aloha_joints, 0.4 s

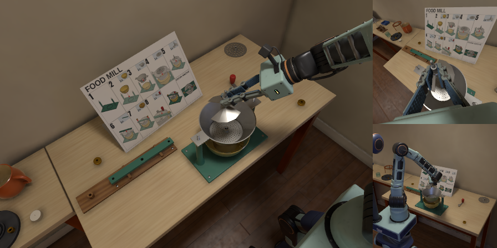R joints -26 15 -61 132 81 62 49, 483 -26 278, 59 50 -63, 66 -76 1, 15. Torso joints 374. Base. Camera 164 343 850, 48 -31 -82, -64 -76 -8
[-0.457, 0.263, -1.069, 2.309, 1.420, 1.080, 0.850, 0.11, 0.374, 0.000, 0.000, 0.000]

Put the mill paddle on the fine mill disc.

[-0.301, 0.516, -0.956, 2.386, 1.663, 1.203, 0.572, 0.00, 0.375, 0.000, 0.000, 0.000]
